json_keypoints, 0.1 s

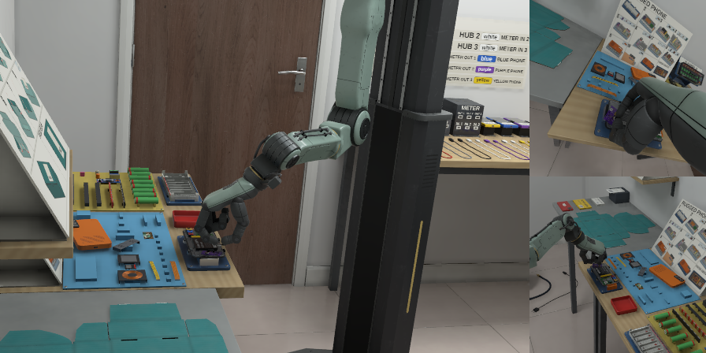R 509 119 44, 7 10 -99, 84 -54 0, 0, tips 22 43 129, 25 68 130, 8 53 76, -13 51 68. Camera 1319 1511 705, -53 -80 -29, -85 53 9
{"arm": {"points": [501.4, 106.7, 163.3, 501.0, 124.1, 44.1, 517.9, 113.4, 44.2], "thumb": [22.2, 43.2, 128.6], "index": [24.5, 67.8, 130.4], "middle": [8.3, 53.4, 76.0], "ring": [-13.4, 51.0, 67.6]}}

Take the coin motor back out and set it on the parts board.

{"arm": {"points": [502.4, 107.6, 158.2, 502.1, 125.1, 39.0, 519.0, 114.4, 39.1], "thumb": [22.9, 47.0, 126.6], "index": [25.6, 64.5, 128.7], "middle": [8.3, 52.9, 76.6], "ring": [-13.4, 50.9, 68.0]}}
